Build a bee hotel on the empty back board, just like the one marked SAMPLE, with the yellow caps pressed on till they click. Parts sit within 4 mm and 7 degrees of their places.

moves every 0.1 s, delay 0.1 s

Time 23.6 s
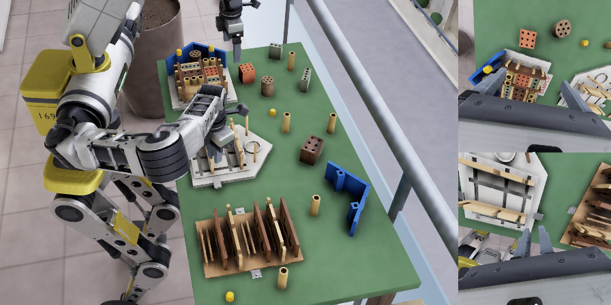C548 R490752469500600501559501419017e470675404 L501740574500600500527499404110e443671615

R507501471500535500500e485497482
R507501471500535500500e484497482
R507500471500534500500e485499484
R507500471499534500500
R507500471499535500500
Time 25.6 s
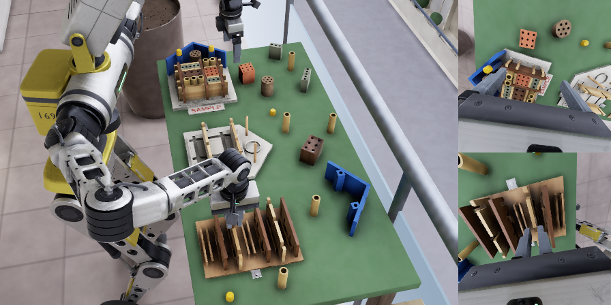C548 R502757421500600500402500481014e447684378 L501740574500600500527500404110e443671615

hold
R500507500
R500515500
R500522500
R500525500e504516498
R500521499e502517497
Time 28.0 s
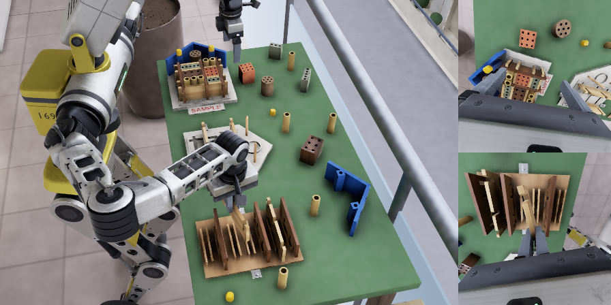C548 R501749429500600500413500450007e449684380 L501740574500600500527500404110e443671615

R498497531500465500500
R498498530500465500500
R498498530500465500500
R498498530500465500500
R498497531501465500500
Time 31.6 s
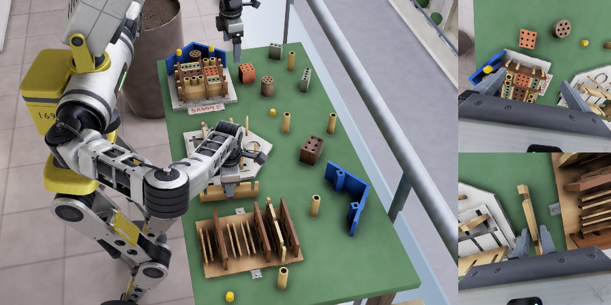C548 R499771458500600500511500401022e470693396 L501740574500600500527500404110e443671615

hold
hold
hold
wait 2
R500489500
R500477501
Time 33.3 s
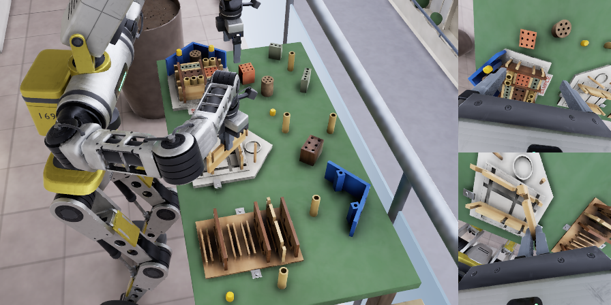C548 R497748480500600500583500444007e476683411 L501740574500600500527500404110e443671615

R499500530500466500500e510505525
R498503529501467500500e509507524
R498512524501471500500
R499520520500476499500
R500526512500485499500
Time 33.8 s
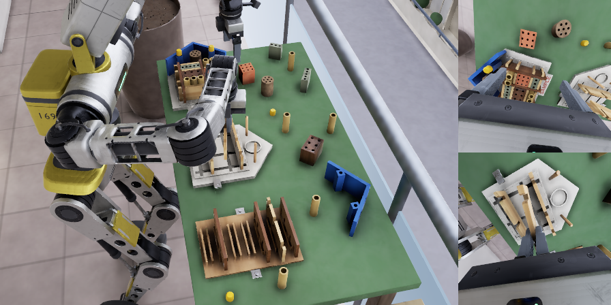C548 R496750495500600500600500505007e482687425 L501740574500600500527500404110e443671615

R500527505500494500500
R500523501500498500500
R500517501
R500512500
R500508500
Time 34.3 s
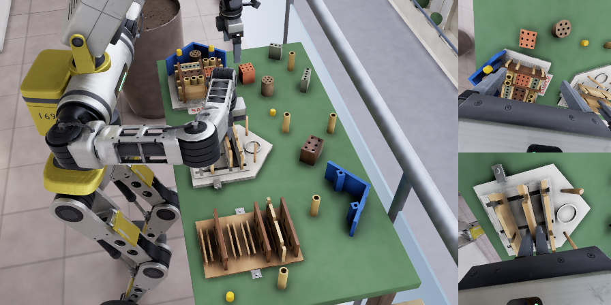C548 R496762499500600500598500519007e484694429 L501740574500600500527500404110e443671615

R500505500
R500503500
hold
hold
hold
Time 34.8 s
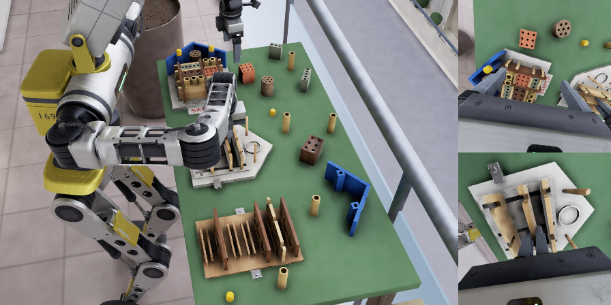C548 R496766499500600500598500519007e484695429 L501740574500600500527500404110e443671615

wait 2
R500504500
R500507500
R500505500
hold
R500500500
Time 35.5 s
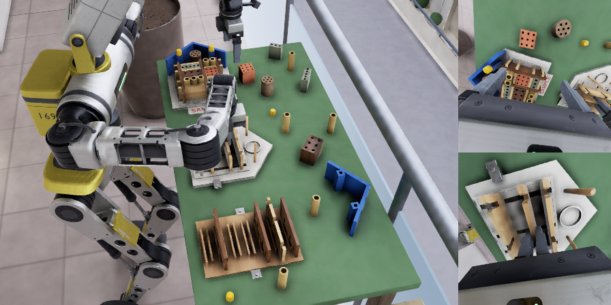C548 R496768499500600500598500519007e484696430 L501740574500600500527500404110e443671615

hold
hold
R500501500
R500503500500500500510
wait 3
R500498500
R500490500
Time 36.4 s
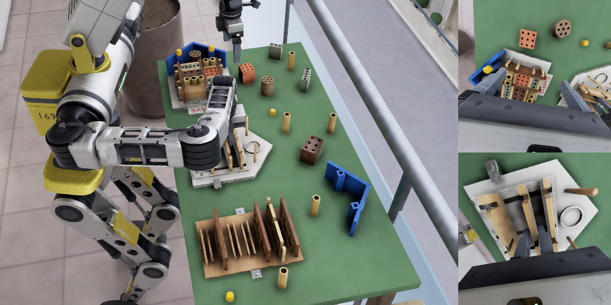C548 R496769499500600500598500519017e484697430 L501740574500600500527500404110e443671615

R501479499500502500500
R503466493500509500500
R506460485500517500500
R509472478500526500500
R511488474500532501500
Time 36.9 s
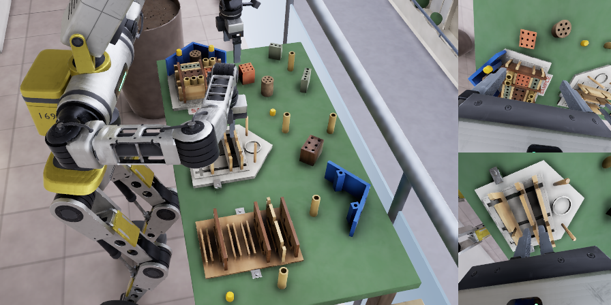C548 R498755496501600500600499505017e483689426 L501740574500600500527499404110e443671615

R512498472500535501500e492493478
R513500471500535500500
R513500472500535500500
R512501472500535500500
R512501472500535500500
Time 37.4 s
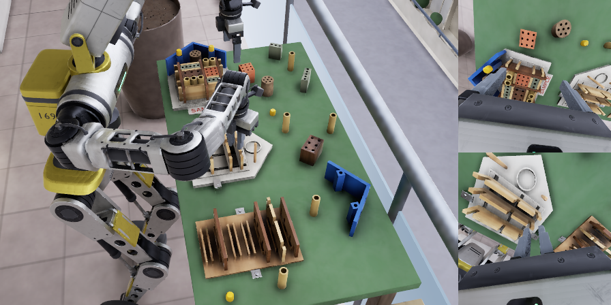C548 R504752480500600500582500443017e478686414 L501740574500600500527499404110e443671615

R512501472500535500500
R513501472500535500500
R513500472499535500500
R512500471499535500500
R512501472500535500500e491497487
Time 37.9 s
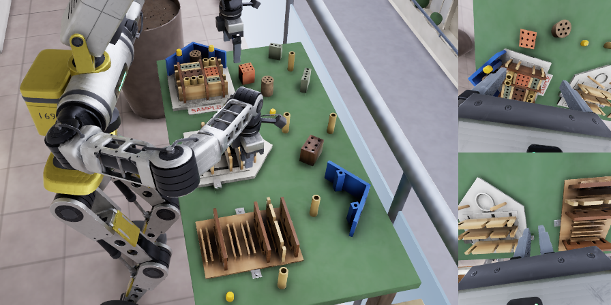C548 R511752466500600500535500406017e474686404 L501740574500600500527499404110e443671615

R512501472500534500500e492497489
R512500472500534500500e493499490
R512501472500535500500e493500490
R512501472500535500500
R512501472500535500500
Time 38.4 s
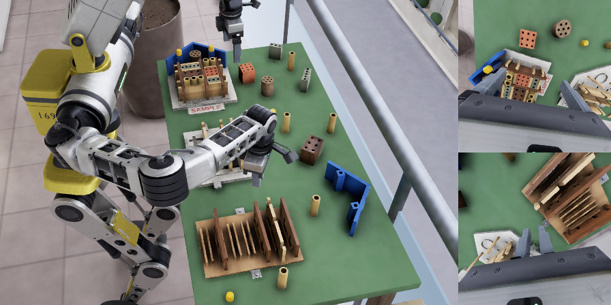C548 R518752449500600500462500408017e469685397 L501740574500600500527499404110e443671615

R512500472500535500497
R512500472499535500500
R512501472499534500500
R512502474500532500500
R511504477500529500500
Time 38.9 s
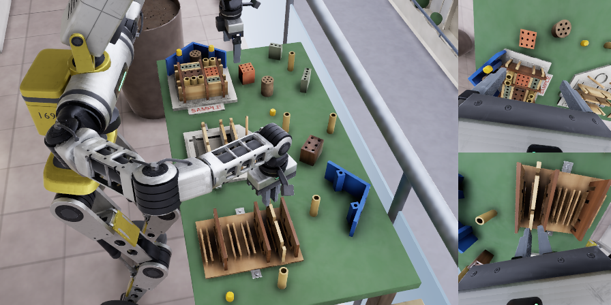C548 R525753433500600500412500452014e466686393 L501740574500600500527500404110e443671615

R507509485500519500500
R503513493500509500500
R501510497
hold
hold
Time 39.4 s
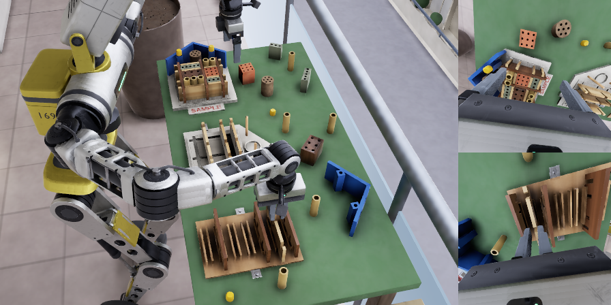C548 R528757426499600500402499481014e466689393 L501740574500600500527500404110e443671615

hold
hold
R500507500
R500515500e502502502
R500522500e503506502
R500525500
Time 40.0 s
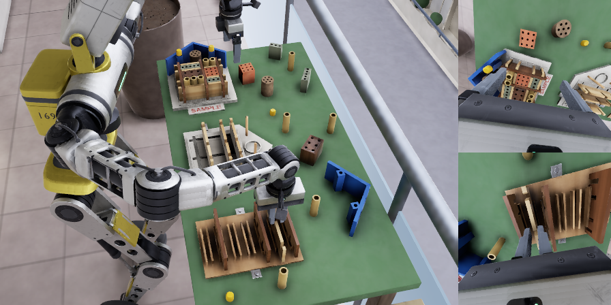C548 R528762426500600500402500481014e467689393 L501740574500600500527500404110e443671615

R499521500
R500513500
R500506501
hold
hold
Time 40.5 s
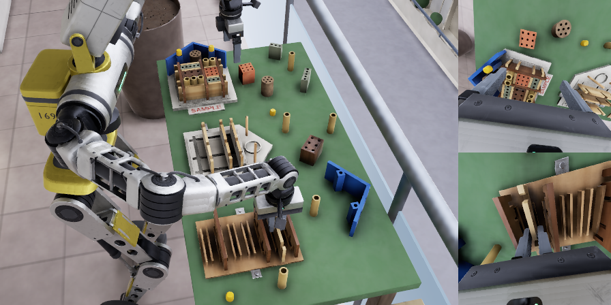C548 R528770426500600500402500481014e468693393 L501740574500600500527500404110e443671615

R500500499500500500486
hold
R500500500
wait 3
R500489500
R499475501500499500500
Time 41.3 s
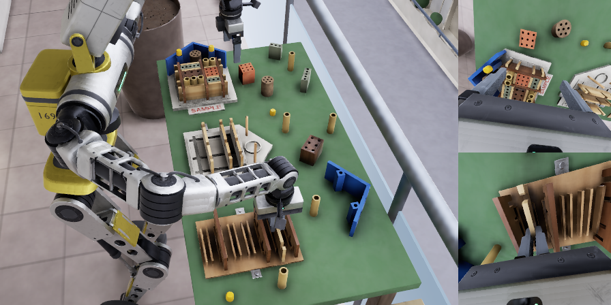C548 R528770426500600500402500481007e468694393 L501740574500600500527500404110e443671615

R496460505500493500500
R492452511500486500500
R486463519500476500500
R481481525500467500500
R479493527500464500500
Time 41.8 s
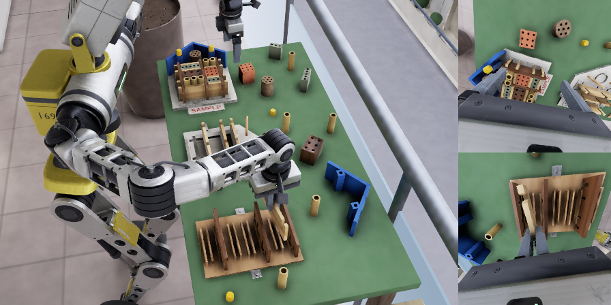C548 R525751431500600500408500460007e465685392 L501740574500600500527499404110e443671615

R479497527500464500500e500495502
R479499528500464501500e502495504
R479499528500464501500e503496505
R479499528500464500500
R479499528500464500500
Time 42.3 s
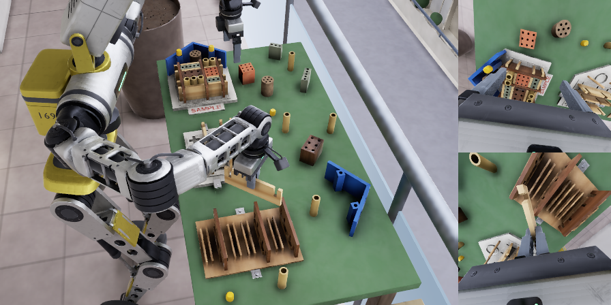C548 R513748446500600499456500410007e465683393 L501740574500600500527500404110e443671615

R479499528500464500500
R479499528501464500500
R479499527500464501500
R479499527500464501500
R479499528500464500500
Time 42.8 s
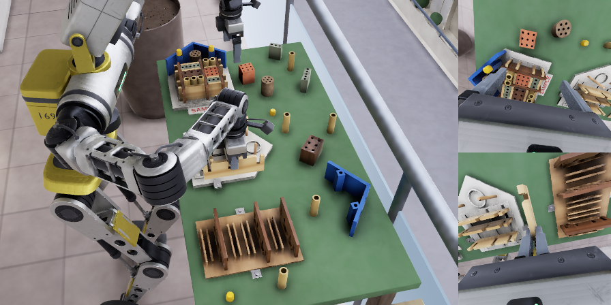C548 R501748462500600499525499403007e468683398 L501740574500600500527500404110e443671615

R478499528500464500500e509497515
R479498528501463500500e509497516
R479498528501464500500e510499518
R479499527500464500500e511500520
R479499527500464500500
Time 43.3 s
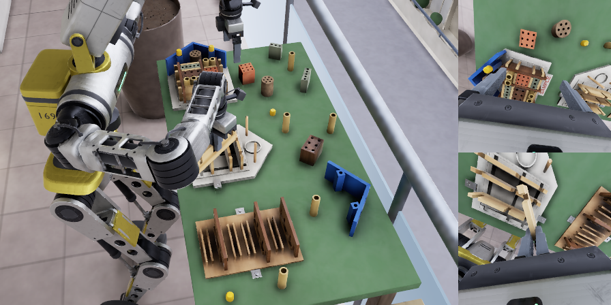C548 R489747477501600500582500443007e474682407 L501740574500600500527500404110e443671615

R479501527500465501500
R480504526500466501500
R483513523500470500500
R486522519501476500500
R491527511501485500500
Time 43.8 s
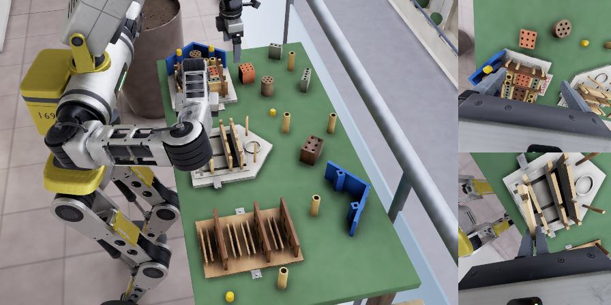C548 R478750492500600500600500505007e480684420 L501740574500600500527500404110e443671615

R496527504500494500500
R499523501
R500518501500500500500
R500513500
R500508500
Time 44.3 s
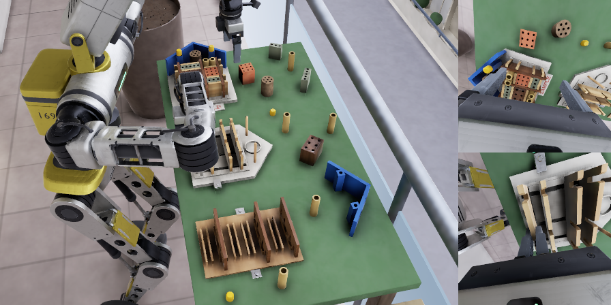C548 R475763495500600500598500519007e483692425 L501740574500600500527500404110e443671615

R500505500
R500503500
hold
hold
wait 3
R501504500
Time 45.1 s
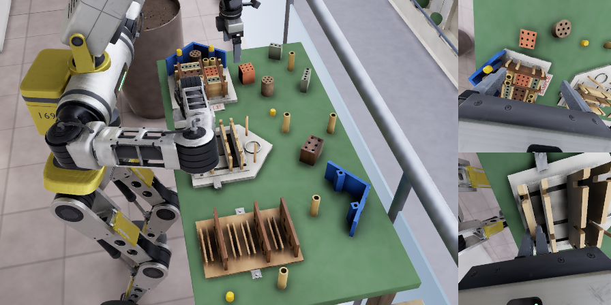C548 R475766495500600500598500519007e483693425 L501740574500600500527500404110e443671615

R501508499
R500506499e500500500
hold
hold
hold
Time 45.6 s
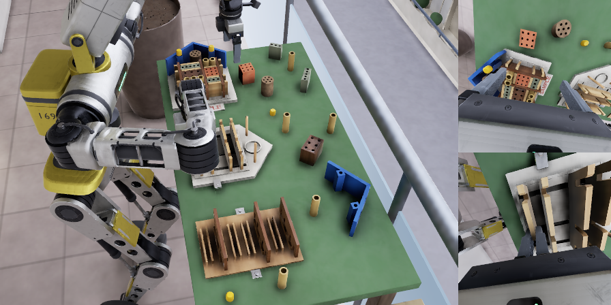C548 R475768494500600500598500519007e483694425 L501740574500600500527500404110e443671615

R500501500
R500503500500500500510
hold
hold
hold
R500498500
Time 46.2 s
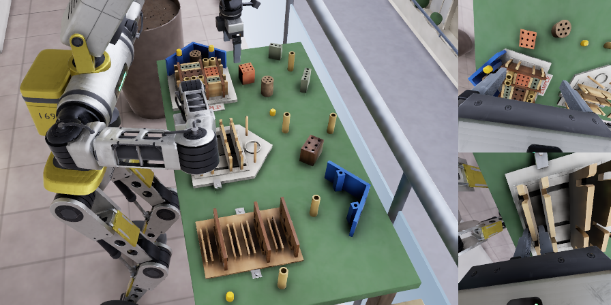C548 R475769494500600500598500519017e483694425 L501740574500600500527500404110e443671615

R500489500
R500477498
R503466485
R507462469
R511474453
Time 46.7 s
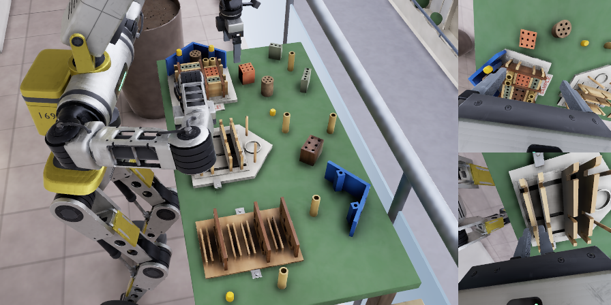C548 R476757490500600500598500519017e481689421 L501740574500600500527499404110e443671615

R513489442500500500503
R514498438e466503443
R515501438
R515502438
R514502437
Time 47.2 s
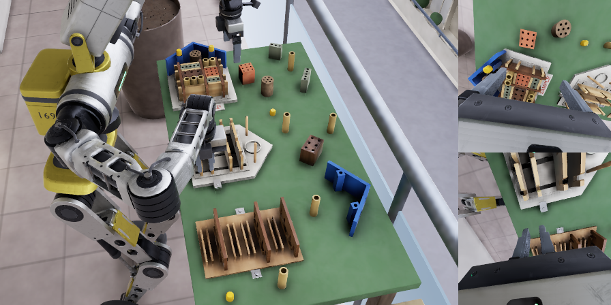C548 R484752458500600501598500519020e465688391 L501740574500600499527499404110e443671615

R514502437
R514502438
R514503440499500500503
R512505446e471506486
R508510465
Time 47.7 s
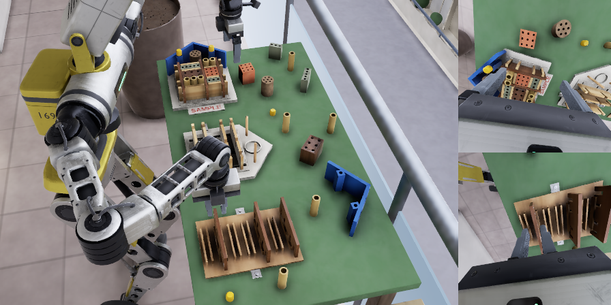C548 R491753427500600501598500519023e442695373 L501740574500600499527499404110e443671615

R504513485
R502510496
R501504499
hold
hold
hold
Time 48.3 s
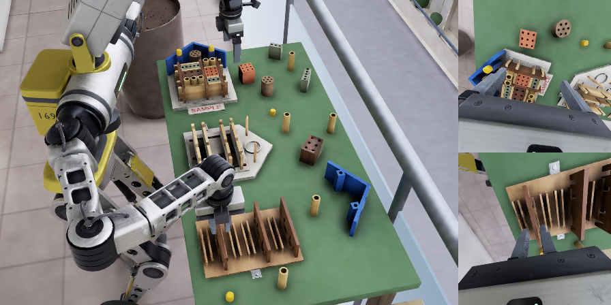C548 R493757417500600500598500519023e438697371 L501740574500600500527499404110e443671615

R500507500
R500516500
R500524500
R500528500
R499522500
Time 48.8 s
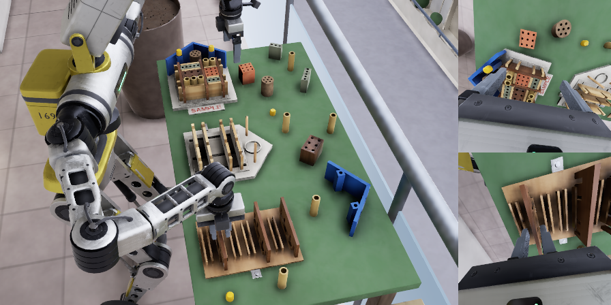C548 R494765417500600500598500519023e438699371 L501740574500600500527500404110e443671615

R500513500
R500506500
hold
hold
R500500500500500500477
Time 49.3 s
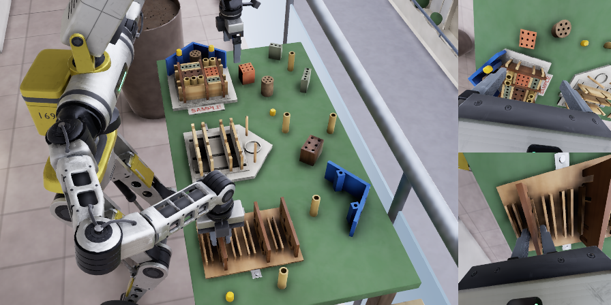C548 R493771417500600500598500519023e439701372 L501740574500600500527500404110e443671615

hold
hold
hold
hold
hold
R500490500500499500500
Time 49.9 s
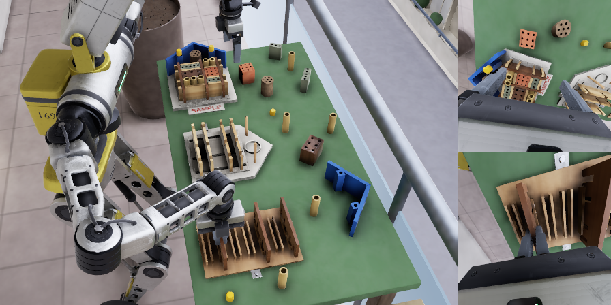C548 R493771417500600500598500519007e439701372 L501740574500600500527500404110e443671615

R500479504500497500500
R500473518500488500500e508488504
R501474533500477500500e520486510
R502480544500470500500e530489516
R502486549500466500500e535490521
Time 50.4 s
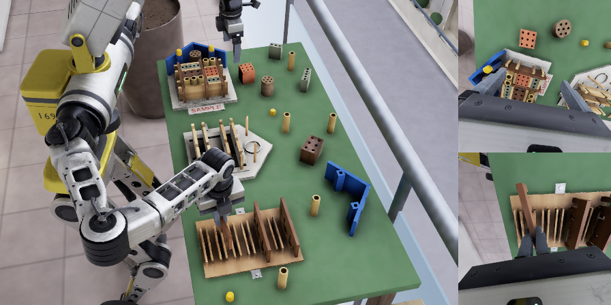C548 R494759427500600500590500543007e443697374 L501740574500600500527500404110e443671615

R501489551500465500500e536490525
R501489551500465500500e536491529
R501489550500465500500e534491531
R501489550501465500500
R502489549501466500500
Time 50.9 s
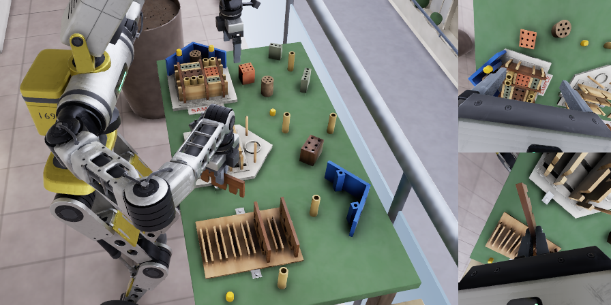C548 R494753456500600500543500590008e463691388 L501740574500600500527500404110e443671615

R502490548500467500500
R501493544500470500500
R500497537501474500500
R500502525501482500500
R501506514500490500500
